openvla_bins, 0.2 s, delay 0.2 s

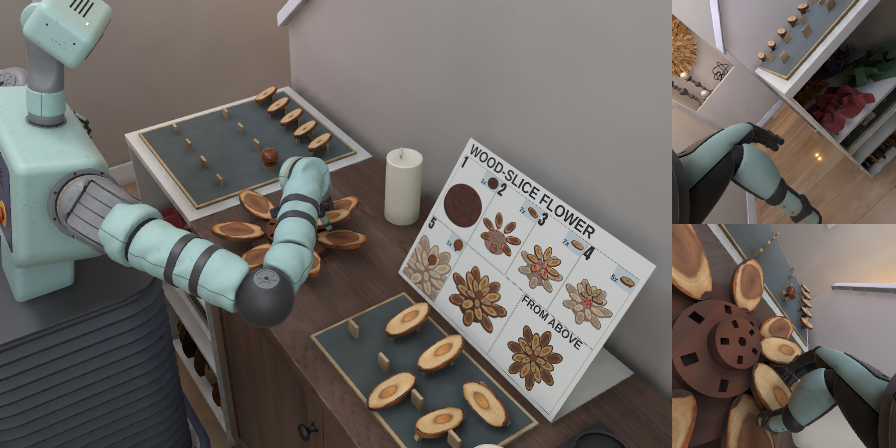R -17 -15 1530, 34 70 62, -10 -63 77, 43, tips 14 9 105, 18 65 105, 3 65 106. L -679 -213 1907, 2 79 62, -85 33 -40, 81, tips 13 10 103, 18 -89 104, 3 -90 105. Base. Camera 1816, -1 -78 -62

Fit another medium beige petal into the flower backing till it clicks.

128 128 128 128 128 128 172 127 129 128 128 129 128 128 129 128 128 128 128 128 128 128 255 128 128 128 128 128 128 128 128 128 128 128 128
